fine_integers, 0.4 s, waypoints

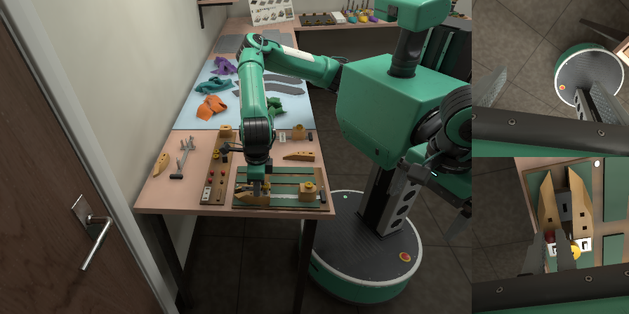R 589 63 886, 1 0 -100, -47 -88 -1, 14. L 399 399 1058, 0 0 -100, 0 -100 0, 110. Base. Camera 828 599 1492, -25 -74 -63, -93 37 -7
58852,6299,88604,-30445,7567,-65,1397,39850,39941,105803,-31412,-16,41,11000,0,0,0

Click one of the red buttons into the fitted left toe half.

58833,6292,88245,-30446,7572,-65,0,39841,39933,105810,-31402,-15,24,11000,-8,1,3
